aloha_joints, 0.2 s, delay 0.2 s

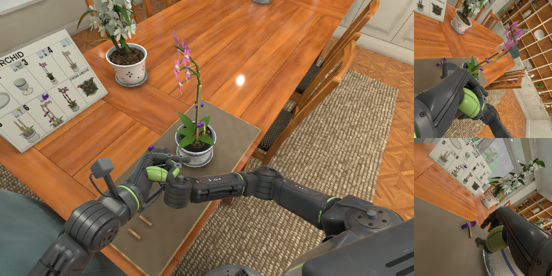R joints 50 8 -61 98 -12 -95 56, 566 -22 873, 39 -22 -89, 91 -4 41, 14, tips 15 26 124, 15 67 125, 6 43 74, -10 40 66, -22 39 59. L joints 86 51 -74 122 96 -32 99, 405 -22 1107, -32 -93 -16, -90 25 35, 0, tips 21 -44 80, 18 -48 125, 6 -44 74, -10 -40 66, -22 -38 60. Torso joints 340. Base. Camera 175 144 1573, 43 -42 -80, -63 -77 7
[1.497, 0.885, -1.287, 2.126, 1.678, -0.562, 1.732, 0.00, 0.021, -0.044, 0.080, 0.018, -0.048, 0.125, 0.006, -0.044, 0.074, -0.010, -0.040, 0.066, -0.022, -0.038, 0.060, 0.866, 0.142, -1.065, 1.712, -0.211, -1.666, 0.975, 0.14, 0.015, 0.026, 0.124, 0.015, 0.067, 0.125, 0.006, 0.043, 0.074, -0.010, 0.040, 0.066, -0.022, 0.039, 0.059, 0.340, 0.000, 0.000, 0.000]

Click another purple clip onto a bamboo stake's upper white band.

[1.523, 0.888, -1.310, 2.125, 1.692, -0.552, 1.727, 0.00, 0.021, -0.045, 0.080, 0.017, -0.047, 0.125, 0.006, -0.044, 0.074, -0.010, -0.040, 0.066, -0.022, -0.038, 0.061, 1.049, 0.098, -1.120, 1.339, 0.042, -1.424, 0.599, 0.15, 0.015, 0.026, 0.124, 0.015, 0.067, 0.125, 0.006, 0.044, 0.074, -0.010, 0.040, 0.066, -0.021, 0.039, 0.059, 0.339, 0.000, 0.000, 0.000]
